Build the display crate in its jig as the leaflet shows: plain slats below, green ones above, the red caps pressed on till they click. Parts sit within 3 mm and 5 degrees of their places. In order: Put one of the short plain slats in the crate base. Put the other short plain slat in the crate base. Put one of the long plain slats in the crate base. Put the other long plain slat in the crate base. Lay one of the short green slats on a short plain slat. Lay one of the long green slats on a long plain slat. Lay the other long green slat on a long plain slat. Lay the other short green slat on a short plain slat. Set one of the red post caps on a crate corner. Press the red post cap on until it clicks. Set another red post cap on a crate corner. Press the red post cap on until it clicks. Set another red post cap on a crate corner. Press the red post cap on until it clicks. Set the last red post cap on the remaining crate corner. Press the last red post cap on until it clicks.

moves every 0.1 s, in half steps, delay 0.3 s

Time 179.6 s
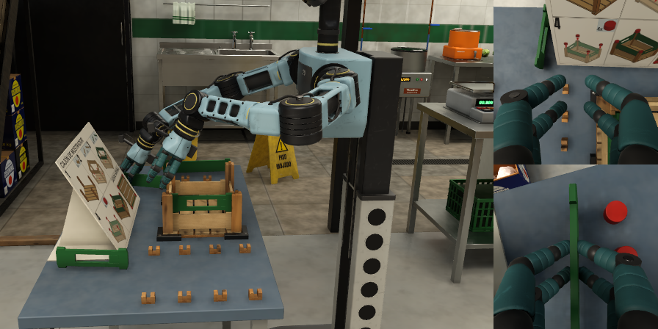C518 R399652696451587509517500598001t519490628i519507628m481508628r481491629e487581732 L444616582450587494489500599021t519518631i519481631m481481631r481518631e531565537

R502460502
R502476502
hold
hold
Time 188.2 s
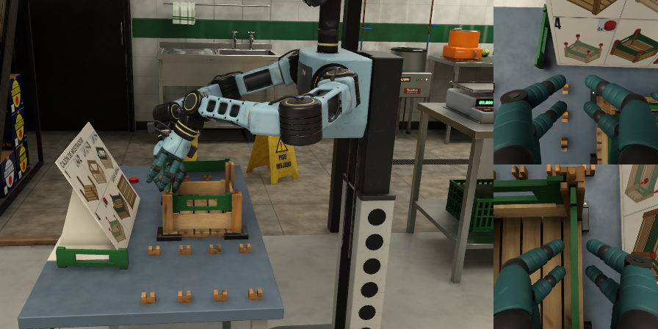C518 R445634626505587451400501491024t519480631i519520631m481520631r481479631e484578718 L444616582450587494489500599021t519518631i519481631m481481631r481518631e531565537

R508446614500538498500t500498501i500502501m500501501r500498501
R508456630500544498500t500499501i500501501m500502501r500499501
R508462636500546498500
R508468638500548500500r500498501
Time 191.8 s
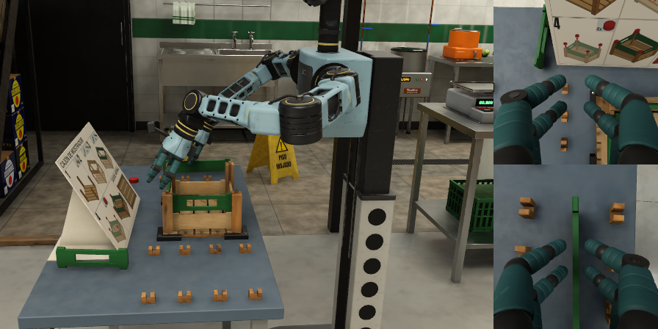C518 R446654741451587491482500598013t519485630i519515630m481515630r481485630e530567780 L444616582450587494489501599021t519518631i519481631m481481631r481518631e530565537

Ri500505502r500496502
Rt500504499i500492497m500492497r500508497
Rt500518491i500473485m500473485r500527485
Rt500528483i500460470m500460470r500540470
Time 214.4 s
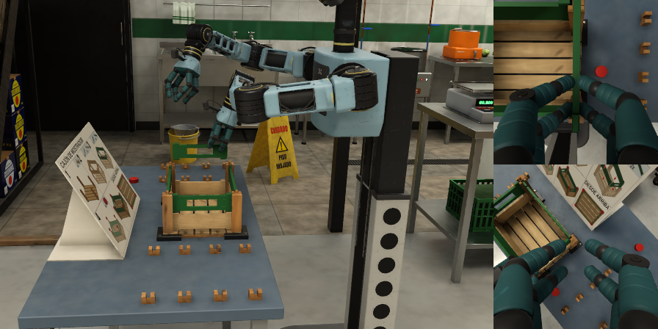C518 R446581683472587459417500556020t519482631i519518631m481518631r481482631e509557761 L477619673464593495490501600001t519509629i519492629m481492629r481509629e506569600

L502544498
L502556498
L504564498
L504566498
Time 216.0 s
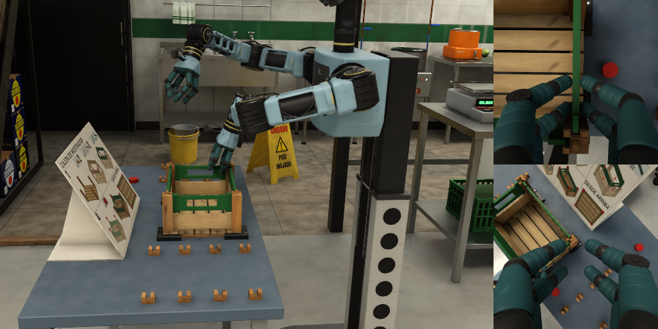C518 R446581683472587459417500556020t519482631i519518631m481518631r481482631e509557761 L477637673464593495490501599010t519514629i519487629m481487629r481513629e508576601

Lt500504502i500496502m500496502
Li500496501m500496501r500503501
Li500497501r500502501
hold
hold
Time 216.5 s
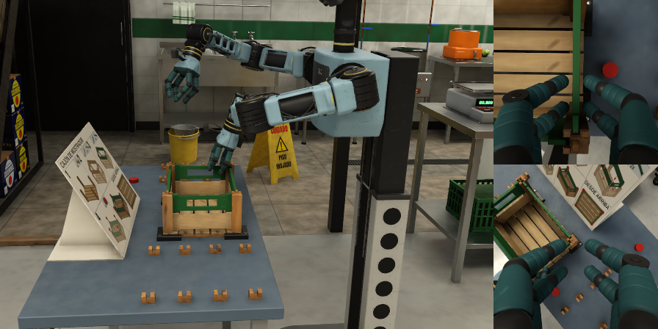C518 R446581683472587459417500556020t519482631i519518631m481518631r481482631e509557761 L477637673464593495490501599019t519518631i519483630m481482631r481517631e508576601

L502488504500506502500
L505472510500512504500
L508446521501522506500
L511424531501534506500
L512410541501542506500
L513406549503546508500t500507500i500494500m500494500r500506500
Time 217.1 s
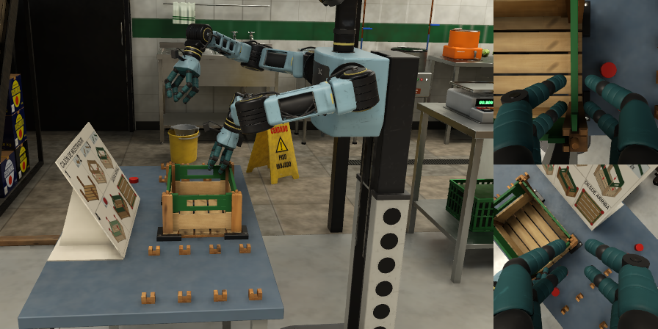C518 R446581683472587459417500556020t519482631i519518631m481518631r481482631e509557761 L477635674463593497493501600020t519518631i519482631m481482631r481518631e507574601

L516420559503548508500t500513500i500488500m500488500r500512500
L517442567503550510500r500512500
L517482571503550508500t500507500
L517520569505550508500i500496500
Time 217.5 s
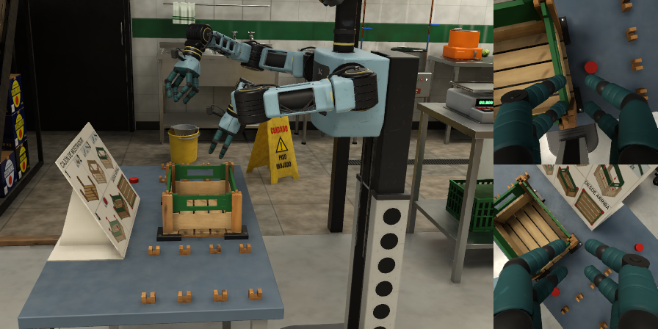C518 R446581683472587459417500556020t519482631i519518631m481518631r481482631e509557761 L479621682459591506516500599025t519521631i519480631m481479631r481520631e506567602

L514558559507550507500
L513586547507550507500
L512604537507550507500
L512614533509550507500
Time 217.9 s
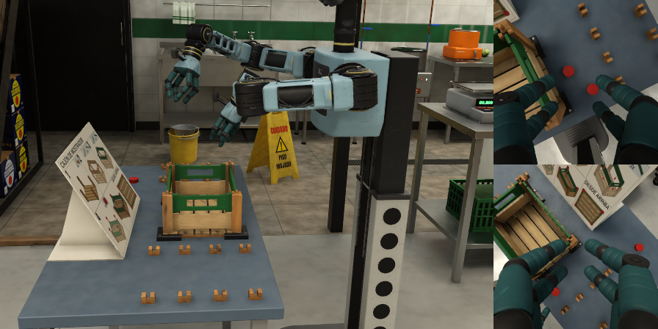C518 R446581684472587459417500556020t519482631i519518631m481518631r481482631e509557761 L481618694459589519543501590044t519530631i519470631m481470631r481530631e506567607

L511616529509548507500
L509610527509546505500
L508588519507538505500
L507564513504528504500
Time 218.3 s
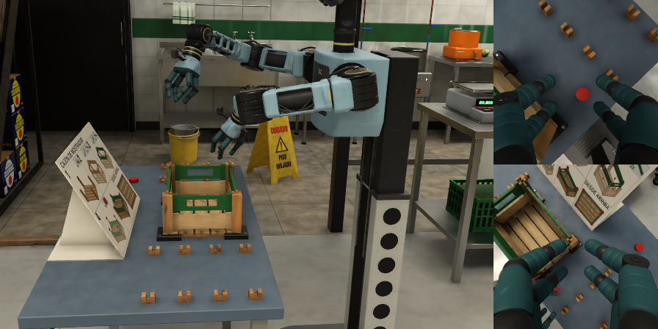C518 R446581683472587459417500556020t519482631i519518631m481518631r481482631e509557761 L482635701463587533566500575045t519530631i519470631m481469631r481531631e508575608

L505538506
hold
hold
hold
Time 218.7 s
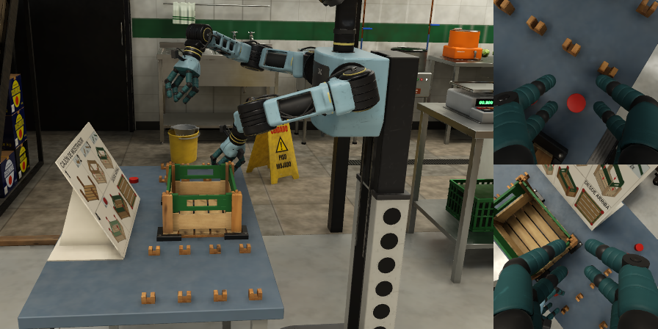C518 R446581683472587459417500556020t519482631i519518631m481518631r481482631e509557761 L483649705468585542580500560045t519530631i519469631m481469631r481531631e509580609

hold
hold
L504510498
L504522498
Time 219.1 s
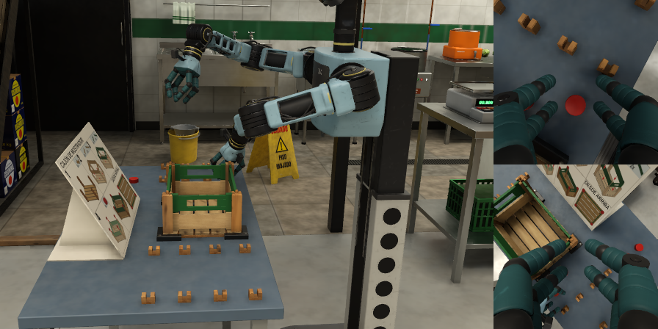C518 R446581683472587459417500556020t519482631i519518631m481518631r481482631e509557761 L483650705469585543581500559045t519530631i519469631m481469631r481531631e510581609

L504538498
L504546498t500499500
L504544498t500492499i500511498m500511498r500488498
L504532498t500497500i500503500m500504500r500496500
L504520498t500489497i500516496m500516496r500484496
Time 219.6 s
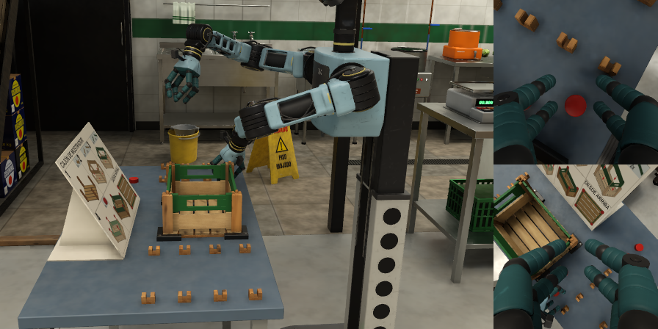C518 R446581683472587459417500556020t519482631i519518631m481518631r481482631e509557761 L483654705469585543581500559045t519530631i519469631m481469631r481531631e511584609

Lt500501501i500498501m500498501r500502501
Lt500502501
Lt500499501i500500502m500497501r500503501
Lt500492498i500511497m500511497r500488497
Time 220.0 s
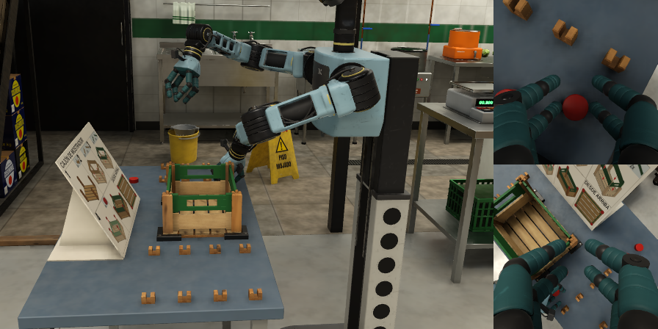C518 R446581683472587459417500556020t519482631i519518631m481518631r481482631e509557761 L483660705469585543581500559028t519523630i519478629m481477630r481523630e512586610

Lt500480493i500530488m500528489r500471489
Lt500472486i500541475m500543476r500457476
Lt500479489i500532480m500540477r500460477
Lt500512505i500482508m500502501r500499501
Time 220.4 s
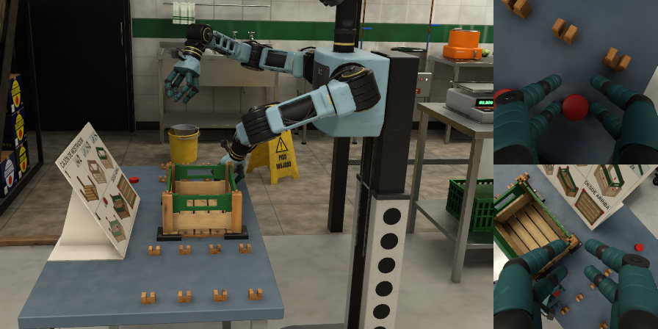C518 R446581683472587459417500556020t519482631i519518631m481518631r481482631e509557761 L484660705469585543581500559022t519520630i519481630m481477630r481523630e512586610

Lt500513506i500480509
Lt500513505i500480508
Lm500504501
Lt500502501i500495501r500496500
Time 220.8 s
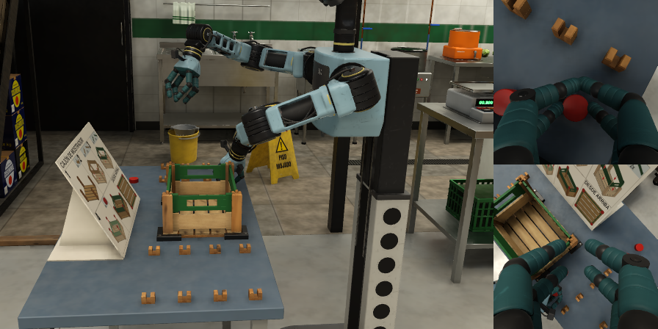C518 R446581683472587459417500556020t519482631i519518631m481518631r481482631e509557761 L484660705469585543581500559000t519512627i519495625m481477631r481522631e512586610

Lm500505500
Lr500495499
Lt500499500i500501500m500505499r500494499
L500496500m500506499
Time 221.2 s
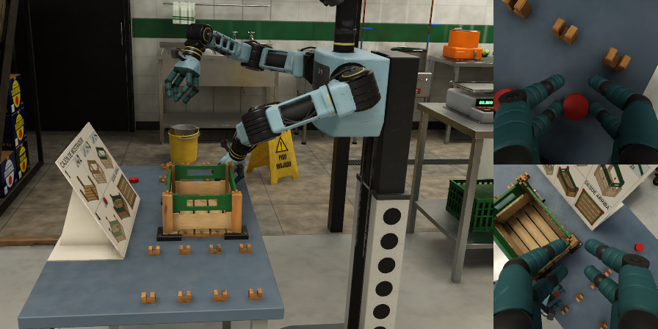C518 R446581683472587459417500556020t519482631i519518631m481518631r481482631e509557761 L484660705469585543581500559027t519522631i519479631m481477632r481523632e512586610

L500484500r500493499
L502460498502502500500
L501432494500504500500m500507498r500492498
L503408490500510500500
L504392483500516500500m500508497
L506382477500522500500r500491497
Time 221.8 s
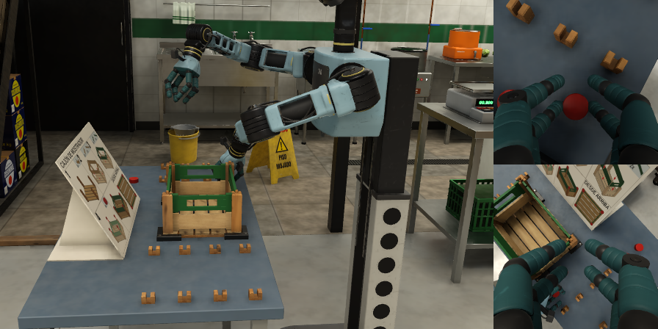C518 R446581684472587459417500556020t519482631i519518631m481518631r481482631e509557761 L483655705469585543581500558025t519521631i519480631m481477632r481523632e510583609

L505378471500528500500m500509497
L505376467500532500500
L506378463500536500500m500510497r500491497
L509390453500536500500r500490497
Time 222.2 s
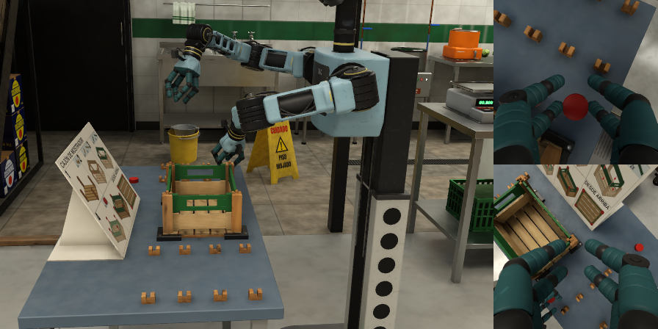C518 R446581683472587459417500556020t519482631i519518631m481518631r481482631e509557761 L484637702474585546587500549025t519521631i519480631m481477632r481522632e507573602

L512412438500536500500m500510497
L514446422500536500500m500511497
L516484406500538500500r500489496
L514518406500534498500
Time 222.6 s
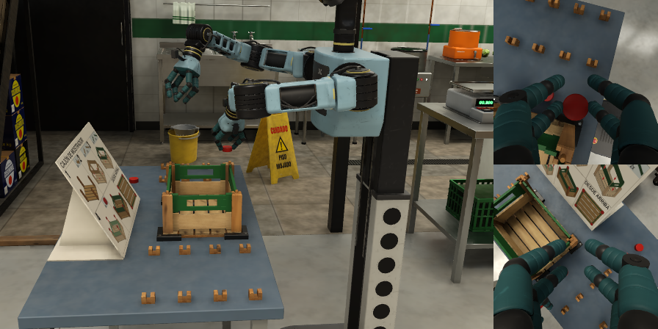C518 R446581684472587459417500556020t519482631i519518631m481518631r481482631e509557761 L485619695483585551595500532025t519521631i519480631m481477631r481523632e506564591

L512540424500526498500m500512497r500488496
L509542451500516498500
L507530473
L505514487m500513496r500488496
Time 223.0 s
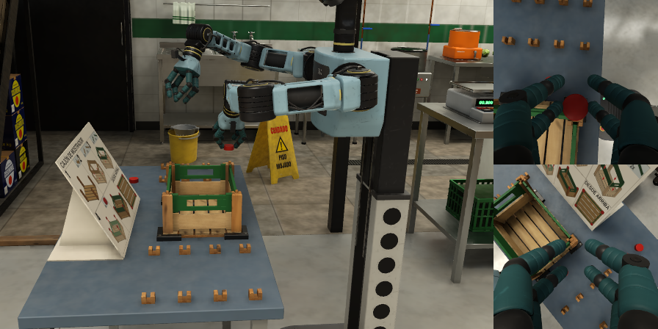C518 R446581683472587459417500556020t519482631i519518631m481518631r481482631e509557761 L487619681493584553599500514025t519521631i519480631m481477631r481522631e509565578

Lr500487496
Lm500514496
hold
L502500498r500486496
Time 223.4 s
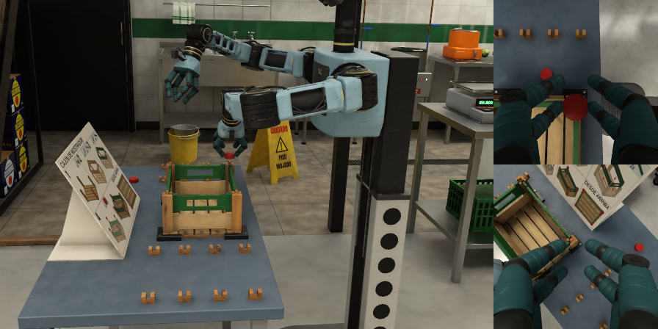C518 R446581683472587459417500556020t519482631i519518631m481518631r481482631e509557761 L488623678495585553599500510025t519521631i519480631m481477631r481522631e510567575

L502506498m500515496
L504510498502500498500
L504516498m500515495
L504518498m500516495r500485496
L502516498
L502514498r500484496
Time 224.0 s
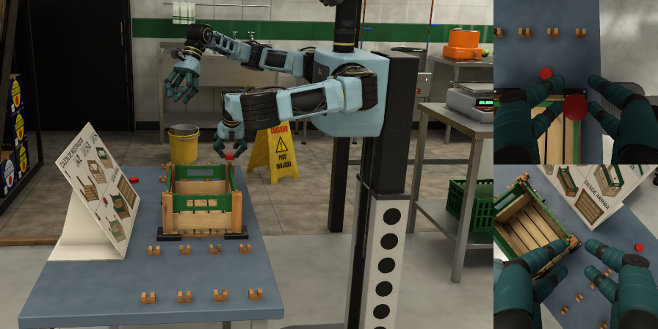C518 R446581683472587459417500556020t519482631i519518631m481518631r481482631e509557761 L488624678496584553599499510025t519521631i519480631m481478632r481522631e510568575

hold
Lm500516494
Lm500517494r500483495
hold
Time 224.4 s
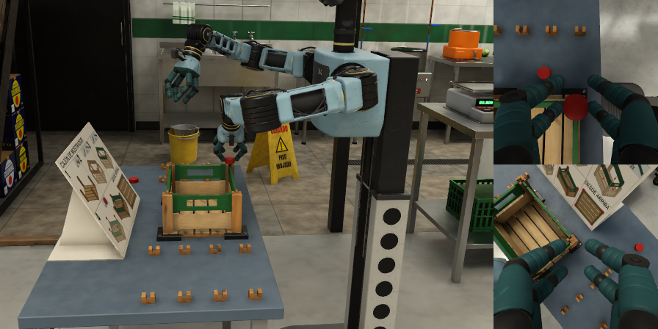C518 R446581683472587459417500556020t519482631i519518631m481518631r481482631e509557761 L488627678496584554599498510025t519521631i519480631m481478631r481522632e510569575

Lr500482494
Lm500517494
Lt500510500i500489500m500506496r500493496
Lm500504497r500495496
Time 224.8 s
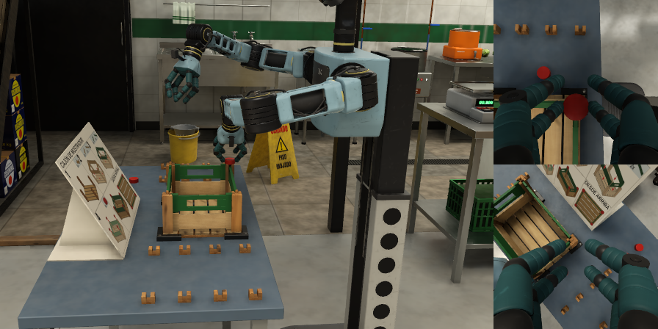C518 R446581683472587459417500556020t519482631i519518631m481518631r481482631e509557761 L488627677496584554599498510025t519521631i519480631m481478631r481523632e510569575

Lm500503497r500496496
Lm500502498r500497497
Lm500501499r500499498
Lm500499499r500500499
Lm500498500r500502500
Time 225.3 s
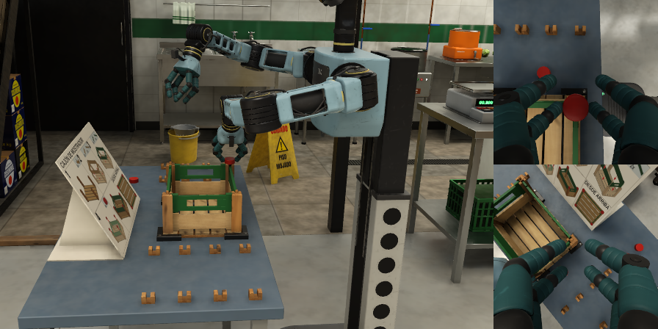C518 R446581683472587459417500556020t519482631i519518631m481518631r481482631e509557761 L488627678496584554599498510045t519531631i519469631m481477630r481523629e510569575

Lm500497500r500503501
L504496500m500496501r500504501
L504488500m500495502r500505502
L502480498m500495502r500505502
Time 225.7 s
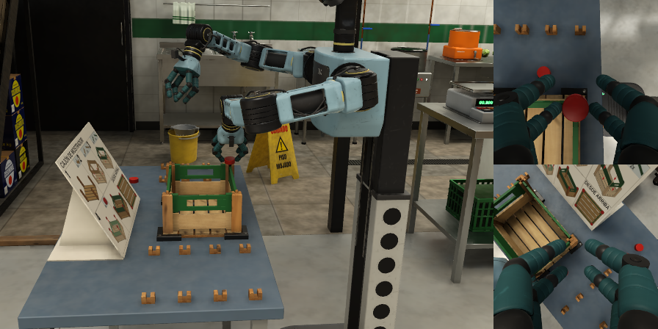C518 R446581683472587459417500556020t519482631i519518631m481518631r481482631e509557761 L488627677496584554599498510046t519531631i519469631m481475629r481525629e510569575

L502474498
L502476498
hold
hold
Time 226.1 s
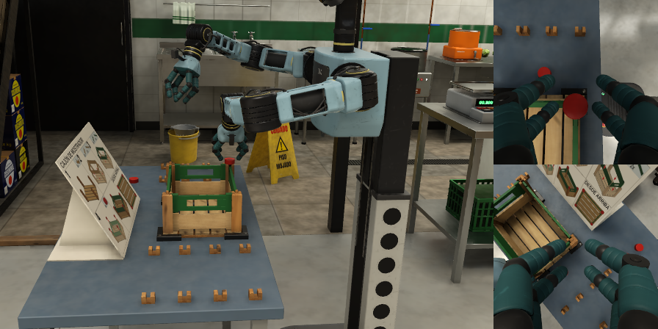C518 R446581683472587459417500556020t519482631i519518631m481518631r481482631e509557761 L488625677496584554599499510046t519531631i519469631m481470631r481530631e510568575

hold
Lt500488500i500512500m500512500r500488500
hold
Lt500487500i500512500m500513500r500488500
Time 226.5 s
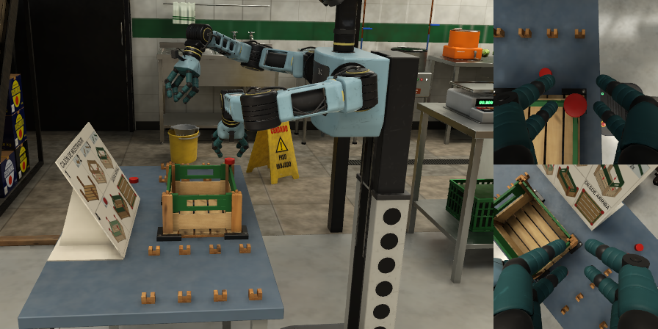C518 R446581683472587459417500556020t519482631i519518631m481518631r481482631e509557761 L488623677496584554599498510046t519531631i519469631m481469631r481531631e510567574

Lt500488500i500512500m500513500r500487500
Lt500494500i500510500m500506500r500494500
Lt500494500i500505500m500506500r500494500
Lt500498499m500502499r500498499
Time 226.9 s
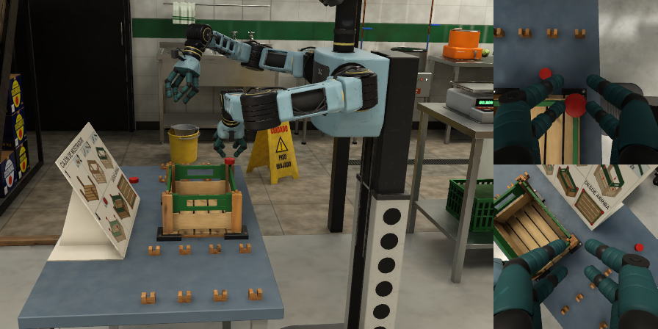C518 R446581683472587459417500556020t519482631i519518631m481518631r481482631e509557761 L488623677496584554599498510019t519517632i519481631m481482631r481518631e510567574

Lt500494498i500505498m500508497r500492497
L504502500t500499500i500502500m500502500r500498500
L504508502500500502500
L504514502
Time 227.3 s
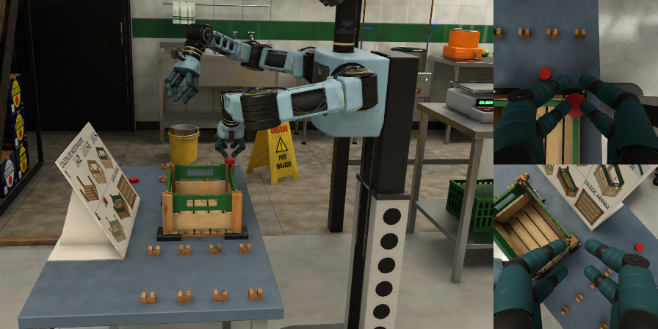C518 R446581683472587459417500556020t519482631i519518631m481518631r481482631e509557761 L488623677496584554599498510007t519511631i519487631m481488631r481512631e510567574

L504518502500500502500
L504520500
L502524500
L502526500
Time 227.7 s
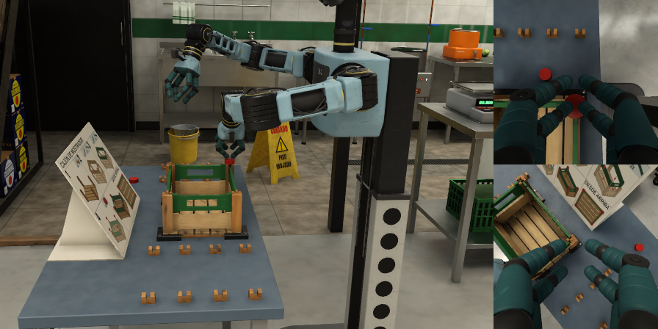C518 R446581683472587459417500556020t519482631i519518631m481518631r481482631e509557761 L488624678495584554599499510006t519511631i519489631m481490631r481511631e510568575

Lm500499501
Lr500501501
hold
hold
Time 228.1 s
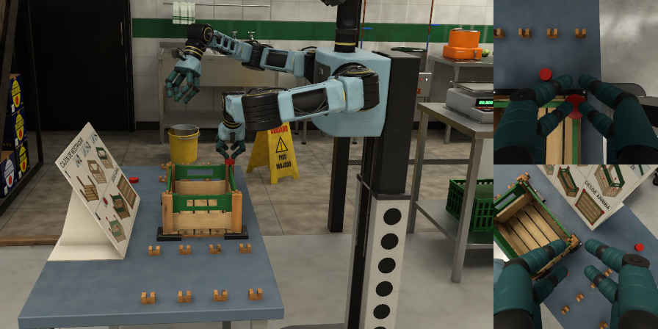C518 R447581683472587459417500556020t519482631i519518631m481518631r481482631e509557761 L489624678494584554599500510006t519511631i519489631m481489630r481510630e510568575

R502512500t500488500i500512500m500512500r500488500 L499518488500498500500
R508530501500498500500 L495508472500496500500m500499502r500501502
R516560502500496500500i500511500 L490490443500492500500
R524586501500494500500 L485470411500488500500r500501502
R532608501498492500500 L481454391502486500500
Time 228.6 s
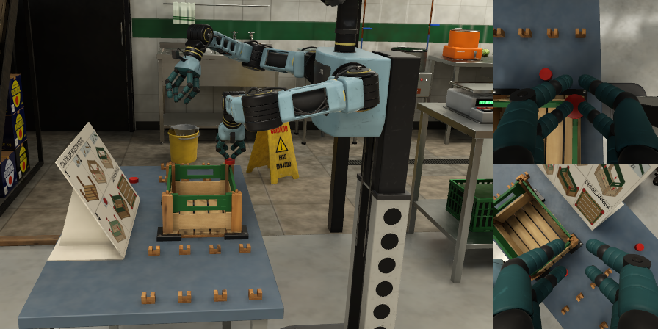C518 R447583684472587458417500556035t519474631i519525631m481525631r481475631e510558762 L488624677494584554599500511006t519511631i519489631m481490630r481511630e511568574

R539620504498490502500 L482444383502486500500
R543628510498490502500 L481452379500484500500m500500499r500499499
R543630512498490500500 L479462376500484500500
R539632510498490500500 L474478370500484500500
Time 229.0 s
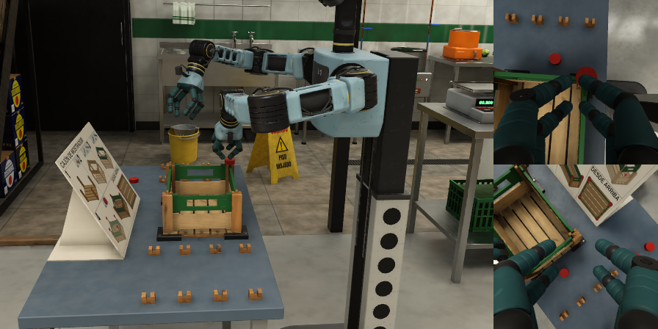C518 R450599684473586457415500552044t519470631i519530631m481530631r481470631e514564766 L485619661490584554598500518006t519511631i519489631m481488632r481512632e517565561

R539632508498490500500 L472490366500484498500
R539632506498490500500 L473500362500484498500
R539630508498490500500e519530506 L473504362498482498500
R539628510498492500500 L476508368498482500500
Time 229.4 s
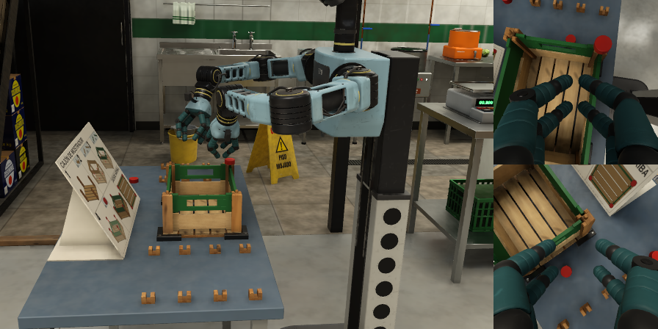C518 R457620686475586455412500548044t519470631i519530631m481530631r481470631e519570770 L481614641485584553596500527006t519511631i519489631m481489631r481511631e529563547

R537618510498492502500 L477510376498484500500
R531596507 L481510399500488500500
R523568504 L486506427500490500500
R512538503500498500500 L494504458
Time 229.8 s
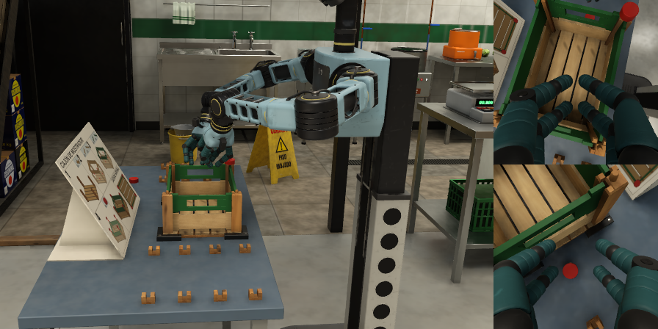C518 R463641687478585452410500543044t519470631i519530631m481530631r481470631e523575770 L477615620480584551593500536006t519511631i519489631m481489631r481511631e542563538

R506518501500498500500
hold
R502502502
hold
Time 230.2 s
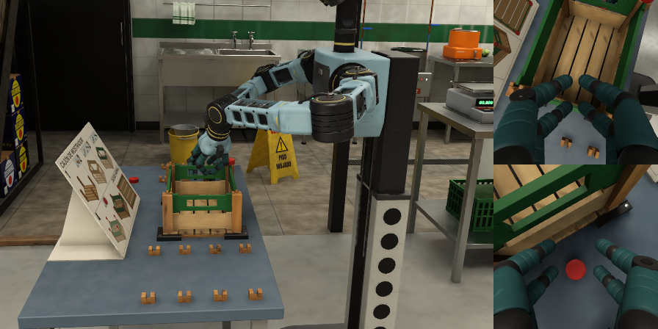C518 R465650688478585452409500541044t519470631i519530631m481530631r481470631e523578770 L475616610478584550592500540006t519511631i519489631m481489631r481511631e547563536

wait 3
L502498502
hold
hold
R502510500 L502500502
R502522500
R504536500
R502544498i500499500m500499500r500501500
